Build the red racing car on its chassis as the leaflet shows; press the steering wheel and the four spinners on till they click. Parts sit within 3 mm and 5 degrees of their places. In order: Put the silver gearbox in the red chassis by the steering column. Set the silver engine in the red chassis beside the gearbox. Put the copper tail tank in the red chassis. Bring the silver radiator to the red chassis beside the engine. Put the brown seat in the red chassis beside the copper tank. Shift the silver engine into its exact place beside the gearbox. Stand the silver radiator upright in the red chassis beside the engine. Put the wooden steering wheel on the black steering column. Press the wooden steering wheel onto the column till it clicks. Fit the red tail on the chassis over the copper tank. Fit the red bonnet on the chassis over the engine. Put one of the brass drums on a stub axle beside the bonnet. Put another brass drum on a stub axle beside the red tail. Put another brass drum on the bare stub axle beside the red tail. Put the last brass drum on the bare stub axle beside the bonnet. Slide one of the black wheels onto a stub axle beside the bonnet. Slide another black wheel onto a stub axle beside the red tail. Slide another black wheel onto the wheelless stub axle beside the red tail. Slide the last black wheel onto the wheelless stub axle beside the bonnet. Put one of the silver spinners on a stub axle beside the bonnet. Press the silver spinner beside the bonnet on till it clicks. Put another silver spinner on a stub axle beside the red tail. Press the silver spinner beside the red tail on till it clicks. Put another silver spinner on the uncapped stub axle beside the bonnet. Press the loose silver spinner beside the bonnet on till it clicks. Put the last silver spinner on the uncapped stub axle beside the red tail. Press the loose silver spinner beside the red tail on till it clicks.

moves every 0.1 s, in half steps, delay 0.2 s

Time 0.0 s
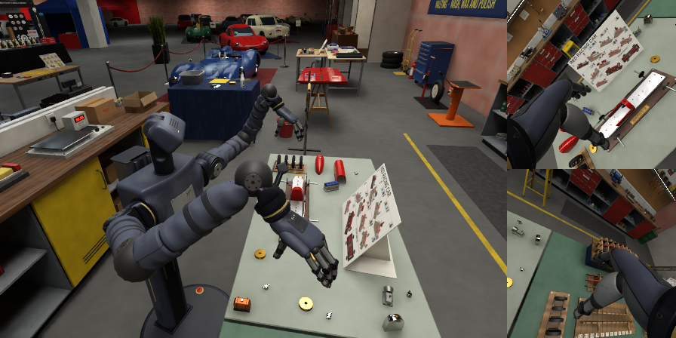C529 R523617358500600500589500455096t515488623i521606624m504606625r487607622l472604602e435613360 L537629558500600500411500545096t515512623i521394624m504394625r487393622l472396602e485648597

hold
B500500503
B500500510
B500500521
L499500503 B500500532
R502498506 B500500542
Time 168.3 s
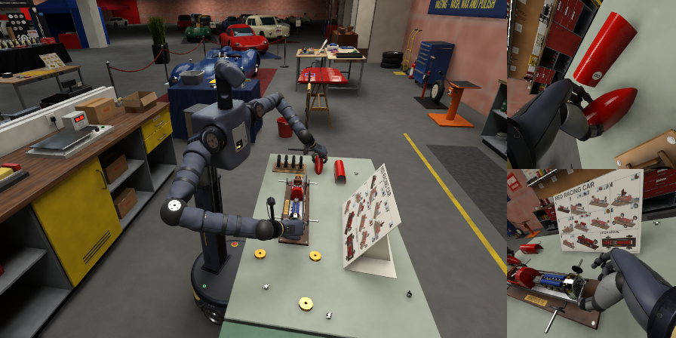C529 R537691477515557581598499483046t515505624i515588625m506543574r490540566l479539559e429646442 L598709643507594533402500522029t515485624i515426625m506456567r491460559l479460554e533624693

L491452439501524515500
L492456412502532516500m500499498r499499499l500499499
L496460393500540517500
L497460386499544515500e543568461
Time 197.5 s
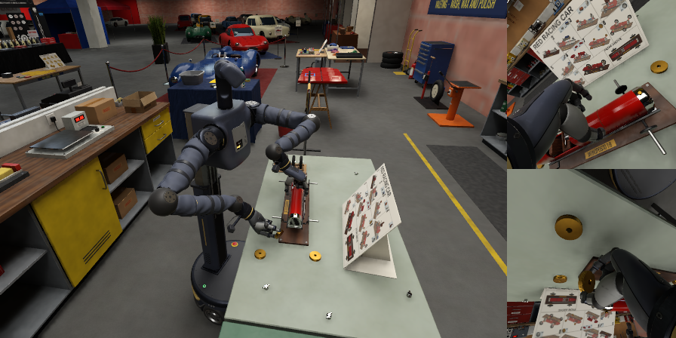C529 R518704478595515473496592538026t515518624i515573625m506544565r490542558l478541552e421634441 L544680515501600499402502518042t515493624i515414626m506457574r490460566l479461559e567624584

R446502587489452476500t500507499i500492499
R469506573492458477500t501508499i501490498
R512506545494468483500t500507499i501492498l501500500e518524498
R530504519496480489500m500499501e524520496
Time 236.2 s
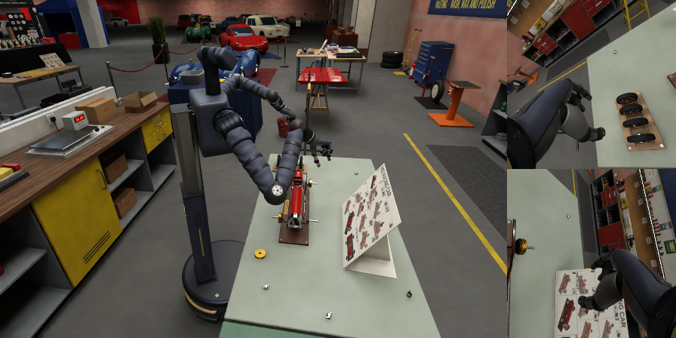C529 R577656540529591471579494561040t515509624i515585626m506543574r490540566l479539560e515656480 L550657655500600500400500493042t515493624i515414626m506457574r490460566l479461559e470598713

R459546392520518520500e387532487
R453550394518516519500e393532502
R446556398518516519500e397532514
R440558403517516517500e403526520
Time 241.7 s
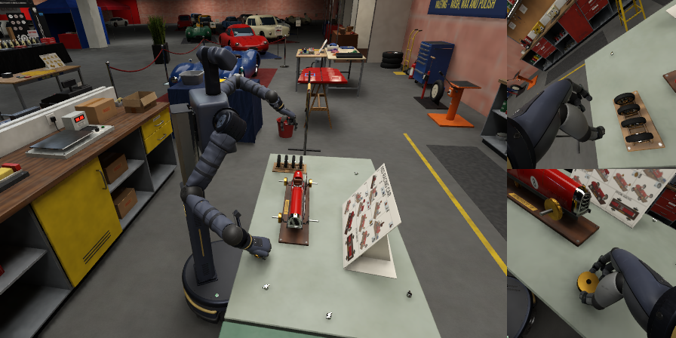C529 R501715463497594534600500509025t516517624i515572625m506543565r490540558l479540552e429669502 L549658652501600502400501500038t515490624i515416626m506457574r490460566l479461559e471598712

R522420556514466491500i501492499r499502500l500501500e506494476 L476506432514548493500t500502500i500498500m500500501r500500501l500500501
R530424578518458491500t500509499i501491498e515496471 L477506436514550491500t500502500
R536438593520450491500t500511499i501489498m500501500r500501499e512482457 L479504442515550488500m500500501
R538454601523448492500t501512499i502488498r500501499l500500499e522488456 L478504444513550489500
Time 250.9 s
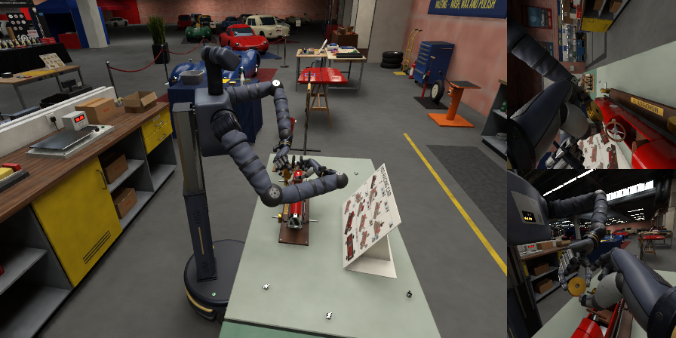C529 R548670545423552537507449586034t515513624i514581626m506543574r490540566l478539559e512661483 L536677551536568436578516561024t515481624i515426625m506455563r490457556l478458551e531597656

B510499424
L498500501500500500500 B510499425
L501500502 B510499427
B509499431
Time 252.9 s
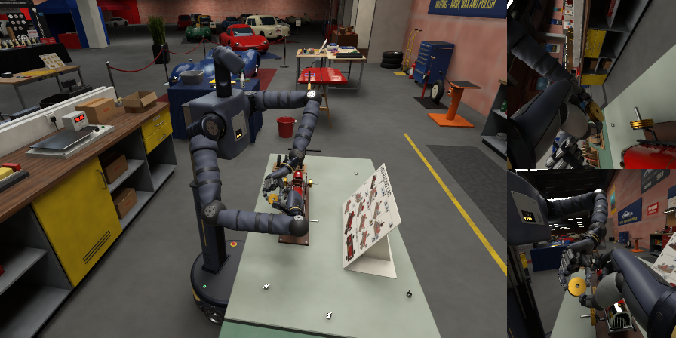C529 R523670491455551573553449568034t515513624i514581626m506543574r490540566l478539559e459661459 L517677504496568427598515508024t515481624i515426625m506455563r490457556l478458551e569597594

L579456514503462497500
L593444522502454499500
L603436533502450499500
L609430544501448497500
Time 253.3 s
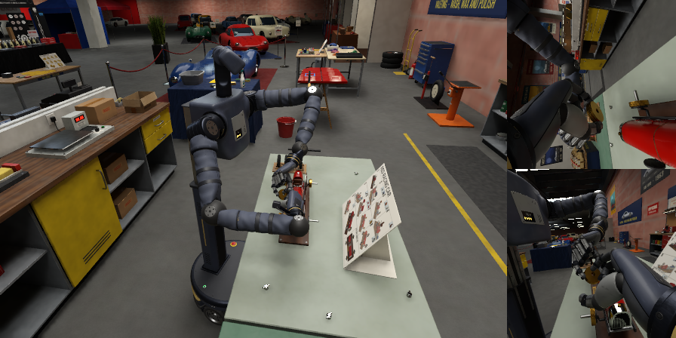C529 R523670491455551573553449568034t515513624i514581626m506543574r490540566l478539559e459661459 L530671505512569429595513529024t515481624i515426625m506455563r490457556l478458551e572594605

L606426553499446498500e497490610
L599428562497446499500e489492606
L588432566496448499500e484496597
L572438565496454501500e481498588
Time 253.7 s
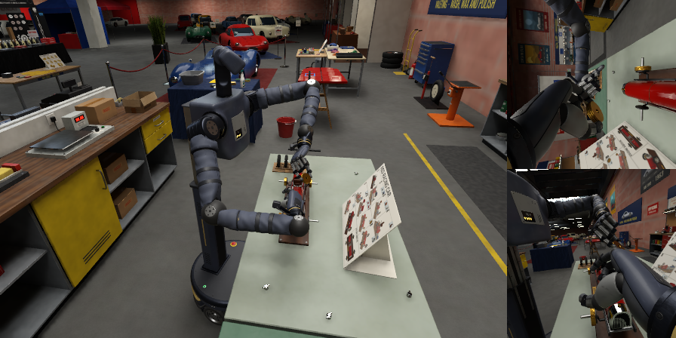C529 R523670491455551573553449568034t515513624i514581626m506543574r490540566l478539559e459661459 L555655515539570440576512564024t515481624i515426625m506455563r490457556l478458551e573591628

L557448558496464501500e480502569
L540462547498472501500
L525476529500482500500
L511490513499492498500
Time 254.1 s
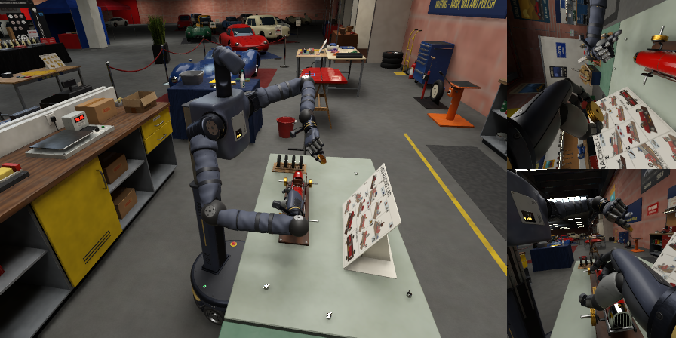C529 R523670491455552573553449568034t515513624i514581626m506543574r490540566l478539559e459661459 L573641531558568456548515586024t515481624i515427625m506455563r490457556l478458551e568590650

hold
hold
hold
hold
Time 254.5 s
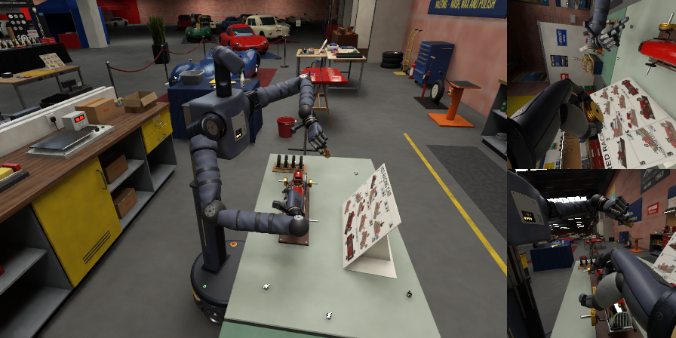C529 R523670491455552573553449568034t515513624i514581626m506543574r490540566l478539559e459661459 L576639534561568459543515589024t515481624i515426625m506455563r490457556l478458551e567590652

hold
R521512486497506492500 L500524483504498505500
R543526472493512486500 L502548465508496512500
R562538459487520477500 L506570447511494519500
R574546450484526467500 L509586437516492526500
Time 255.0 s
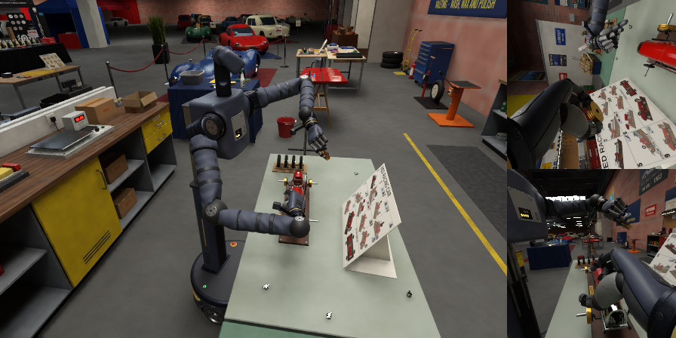C529 R527672489460554574553448567034t515513624i514581626m506543574r490540566l478539559e461661459 L575642532559570461541515590024t515481624i515426625m506455563r490457556l478458551e568591650

R575548450479530465500 L507592432519492529500
R572546453475532465500 L507592432520490533500
R569544456473532465500 L506590434519490536500e500492383
R565544457471530468500 L509584435517490534500e494510389
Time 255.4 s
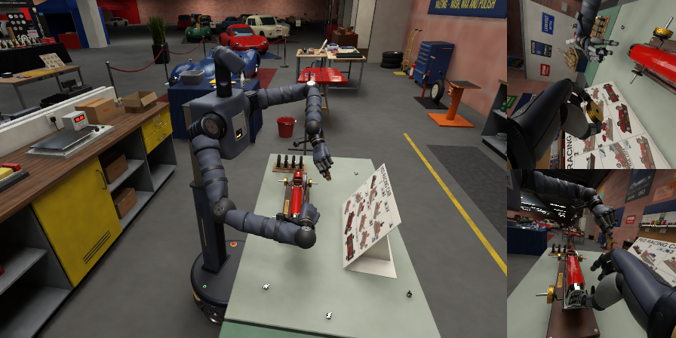C529 R544682479489570570554445564034t515513624i514581626m506543574r490540566l478539559e468660460 L577662518545585474533511594024t515480624i515426625m506455563r490457556l478458551e573594630

R569546456470530470500 L511586435516488533500e493554403
R576548456471530472500 L508592433517490534500
R569544460475524479500 L502594435514492533500
R556536467480518486500 L494592441513492529500
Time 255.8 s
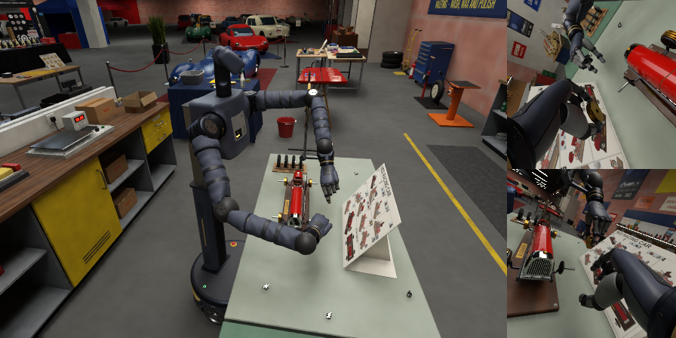C529 R560693468521582553555445563034t515513624i514581626m506543574r490540566l478539559e471660462 L578682504522597490523504597024t515481624i515426625m506455563r490457556l478458551e573599606

R533520480488510491500 L476572458510494522500
R511504494 L460544476505496513500
R500498500497502499500 L469520492
L487506500
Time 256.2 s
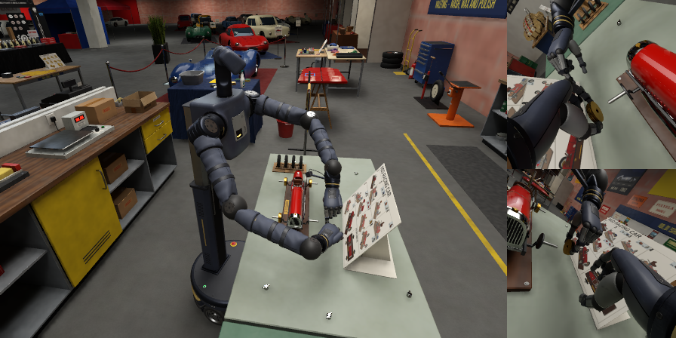C529 R571700462534585541557447563034t515513624i514581626m506543574r490540566l478539559e478659464 L574700493502600500518500598024t515480624i515426625m506455563r490457556l478458551e566622590

hold
hold
hold
hold
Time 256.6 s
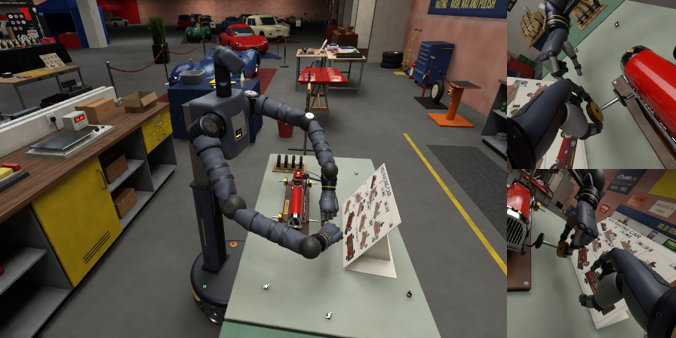C529 R571699462534585540557447563034t515513624i514581626m506543574r490540566l478539559e477659464 L571702493501600500517500599024t515481624i515426625m506455563r490457556l478458551e565623588

hold
R498498501
hold
hold
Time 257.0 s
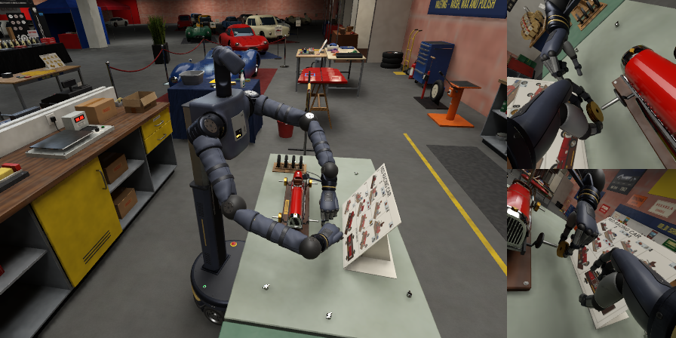C529 R571699462534585540557447563034t515513624i514581626m506543574r490540566l478539559e477659464 L571702493501600500517500598024t515481624i515426625m506455563r490457556l478458551e565623588

L492498503501500504500
L483498506502500506500
L482500504e502490499
L488500502
L488498502
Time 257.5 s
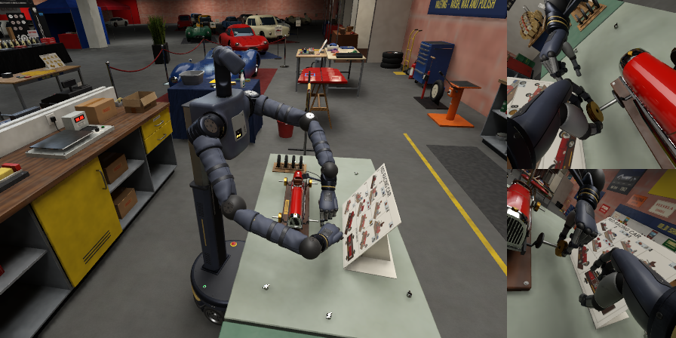C529 R571699462534585540557447563034t515513624i514581626m506543574r490540566l478539559e477659464 L569702493499600501517500598024t515480624i515426625m506455563r490457556l478458551e566623589

L487500505
L479500506
L470500506
L468498505
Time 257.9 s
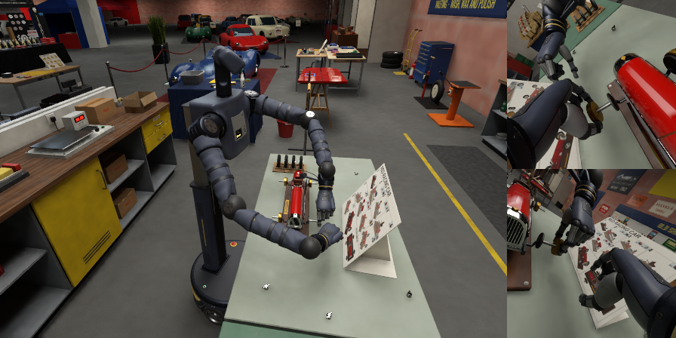C529 R571699462534585540557447563034t515513624i514581626m506543574r490540566l478539559e477659464 L566702494499600501517500599024t515480624i515426625m506455563r490457556l478458551e566621589

L468498505
L474500503
L482500502
hold
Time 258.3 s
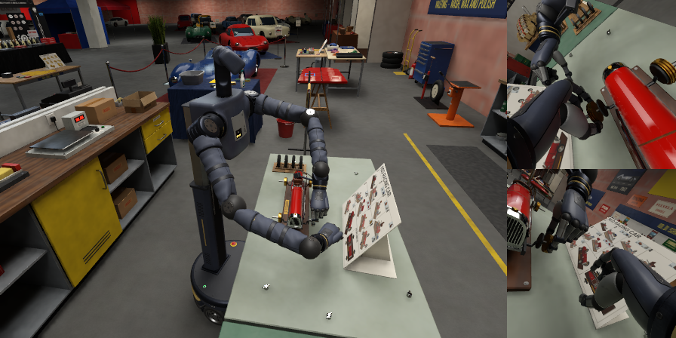C529 R571699462534585540557447563034t515513624i514581626m506543574r490540566l478539559e477659464 L560702495499600501517500599024t515481624i515426625m506455563r490457556l478458551e567618589

hold
hold
hold
hold
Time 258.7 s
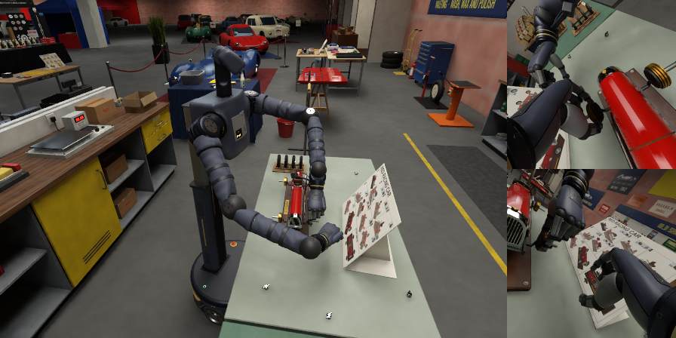C529 R571699462534585540557447563034t515513624i514581626m506543574r490540566l478539559e477659464 L557702495499600501517500599024t515480624i515426625m506455563r490457556l478458551e567617589

L496500501
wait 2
Lt502489498i502512498
Lt501496500i501504500
Lt500501500i500499500
Lt500502500i500498500
Lt500503500i500497500
Lt500504500i500496500
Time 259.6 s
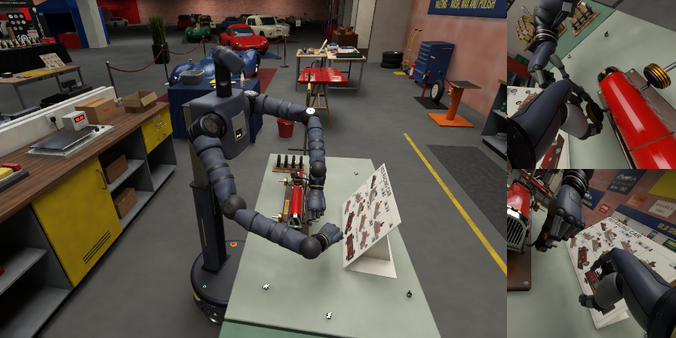C529 R571699462534585540557447563034t515513624i514581626m506543574r490540566l478539559e477659464 L557702495499600501517500599026t514482624i515425626m506455563r490457556l478458551e567617589

Lt501506500i500494500m500501505r500502503l500501502
Lt501504500m500502507r500503504l501502506
Lm500502508r500501505
Lm500500506r500501503l500501502
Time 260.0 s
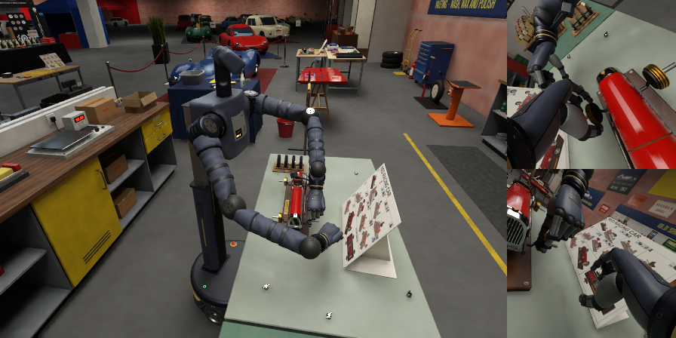C529 R571699462534585540557447563034t515513624i514581626m506543574r490540566l478539559e477659464 L557702495499600501517500598032t514486624i515421626m506456564r490457556l478459552e567617589

L500498500m500499504r500500502l500500502
L500488500m500499503r500500502e501486497
L500478500r500500502l501501502
L500470500r500500502l500500502
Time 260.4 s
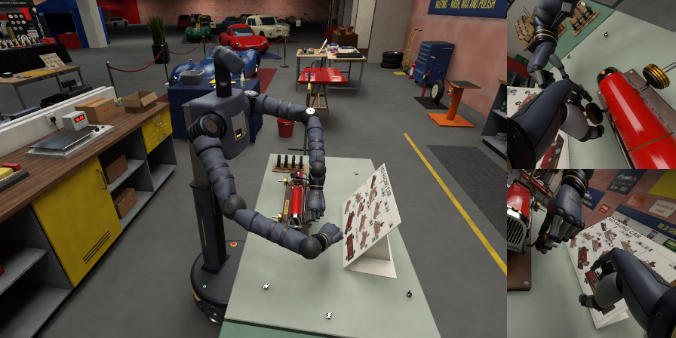C529 R571699462534585540557447563034t515513624i514581626m506543574r490540566l478539559e477659464 L557702495499600501517500598035t515488624i515418626m506457573r490460561l478461556e567617589

L498462501r500500502
L500446500r500500502l500500501
L501438502r500500502e507458513
L501458502e504468505
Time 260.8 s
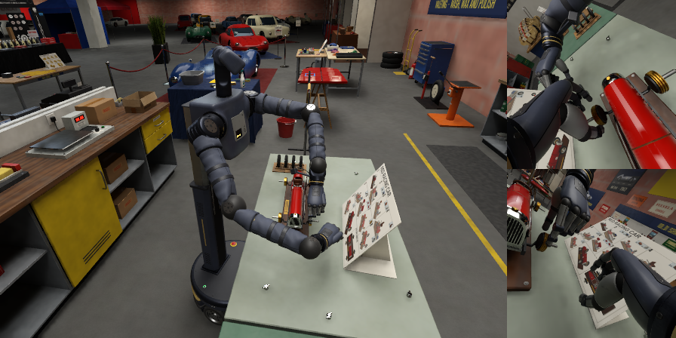C529 R571699462534585540557447563034t515513624i514581626m506543574r490540566l478539559e477659464 L557695495499600501517500599036t515488624i515418626m506456574r490459564l478461559e568612589

L498486501
hold
hold
hold
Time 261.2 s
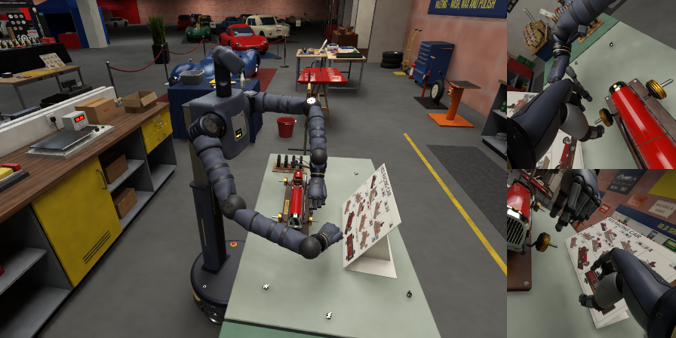C529 R571699462534585540557447563034t515513624i514581626m506543574r490540566l478539559e477659464 L557687495499600501517500599036t515488624i515418626m506456574r490459566l478461559e568605591

hold
L502488529498506501500t500492500i500508500
L506478559499512503500t500488500i500512500
L511474590501520502500t500488500i500512500
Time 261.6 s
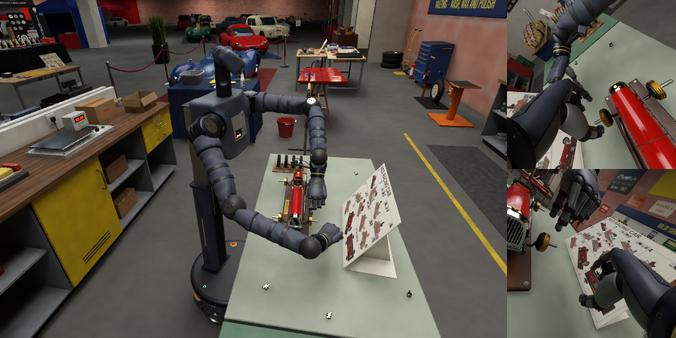C529 R571699462534585540557447563034t515513624i514581626m506543574r490540566l478539559e477659464 L557686496498600501518500598036t515488624i515418626m506456574r490459566l478461560e568605591

L509478609501528502500t500492500i500506500e525504604
L509486620501532502500t500498500i500504500e517508613
L508492623501534502500t500502500e508516612
Re498496494 L508496623503538503500t500497499i501507499m500500499r500500499e500522606
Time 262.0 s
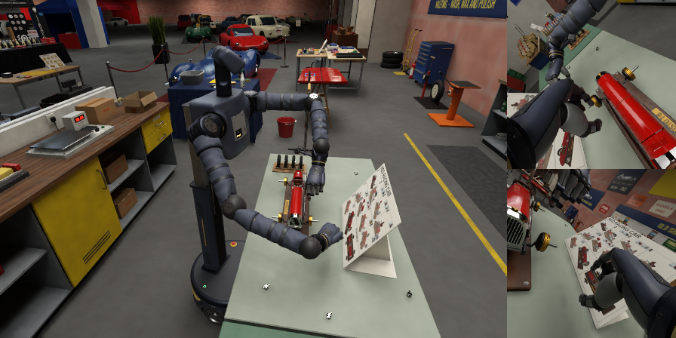C529 R571699462534585540557447563034t515513624i514581626m506543574r490540566l478539559e477659464 L559681516498600500534500594017t515476624i515430626m506456574r490459566l478461559e573605609

L510498624503542503500t500498500i500501500m499500500r500501500e493522598
L510500624503542503500t500495499i500505499r500500499e488514589
L510500624503544503500t500499500i500498500m500500501r500500501e483510583
L510502624503546503500e480506575
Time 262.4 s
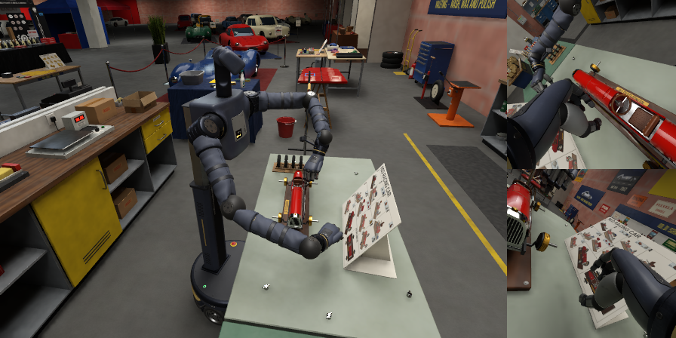C529 R571699462534585540557447563034t515513624i514581626m506543574r490540566l478539559e477659463 L561680547497600502563500578013t515474624i515434625m506456574r490460565l478461559e573609638

L509502624503546503500e478500569
L509502624505544502500e477498561
L510500624505544502500e475494560
L510502624505546502500e473494556
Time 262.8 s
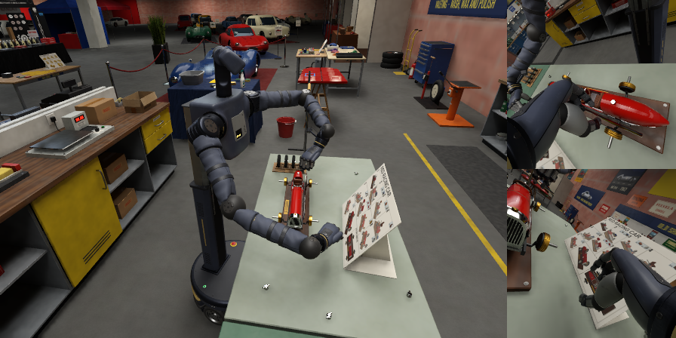C529 R571699462534585540557447563034t515513624i514581626m506543574r490540566l478539559e477659464 L563680571497600504583500556013t515473624i516433625m506456575r490460566l478461559e569610651

L510500624505544502500e472494553
L510500624505542502500e468492554
L509500624504542501500e466492553
L509502624504540501500
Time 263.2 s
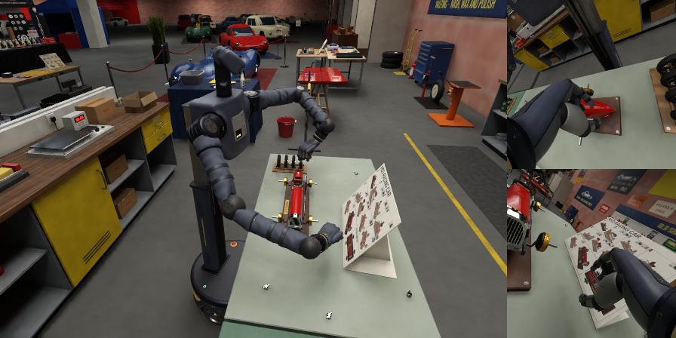C529 R571699462534585540557447563034t515513624i514581626m506543574r490540566l478539559e477659464 L565680598498600507597500526013t515473624i516433625m506456575r490460566l478461559e563609664

L510502624504536501500
L509504620504532501500
L508512612504530501500
L506532581504522501500
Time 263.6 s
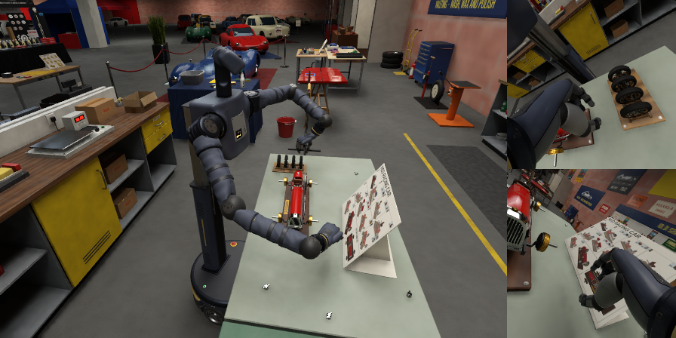C529 R571699462534585540557447563034t515513624i514581626m506543574r490540566l478539559e477659464 L568681625500600509600500498013t515473624i516433625m506456575r490460566l478461559e554608677

R500500500 L504546547504514501500
L503534520502508499500
hold
hold
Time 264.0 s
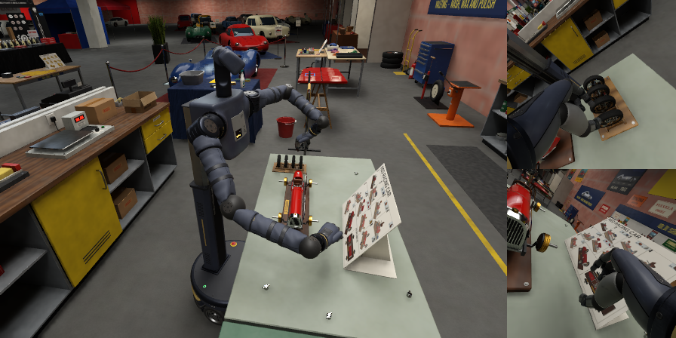C529 R571699462534585540557447563034t515513624i514581626m506543574r490540566l478539559e477659464 L569688641501599510599501483013t515473624i516433625m506456575r490460566l478461559e547609683

hold
L500524506502500499500e508498493
L503546508
L504550505
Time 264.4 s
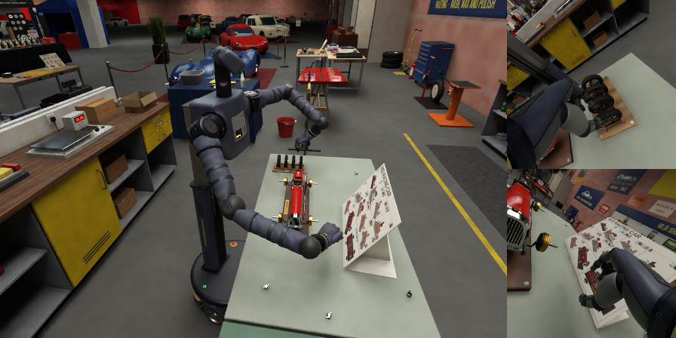C529 R571699462534585540557447563034t515513624i514581626m506543574r490540566l478539559e477659464 L569689641502599510598500483013t515473624i516433625m506456575r490460566l478461559e547609683

L502544506
L499534504
L499526503
L501514502499500498500
